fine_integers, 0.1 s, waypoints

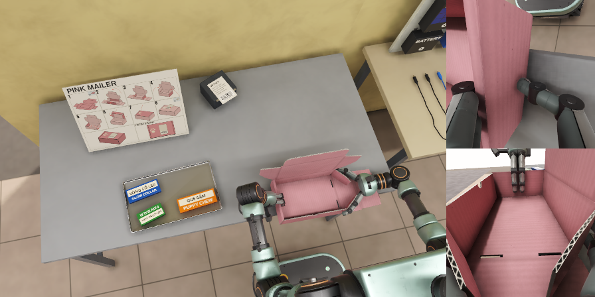R 411 -70 846, 4 98 -21, 100 -4 1, 126, tips 0 -89 135, 12 86 138, -12 85 139. L 416 173 827, -4 -49 -87, 1 87 -49, 3, tips 0 3 140, 12 -17 147, -12 -17 147. Base. Camera 145 444 2185, 37 -9 -93, -21 -98 1
41089,-7037,84645,-13954,-13472,-11349,12610,0,-8937,13520,1151,8638,13784,-1151,8497,13880,41579,17281,82652,-314,-30090,7807,315,0,348,13966,1151,-1658,14708,-1151,-1695,14696,0,0,0

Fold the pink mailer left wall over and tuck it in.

41074,-6783,84570,-13927,-13498,-11252,12610,0,-8397,13817,1152,8157,14042,-1152,7281,14408,41463,17105,82437,-245,-29983,7902,0,0,609,14335,1152,-904,14511,-1152,-839,14486,35,-6,1
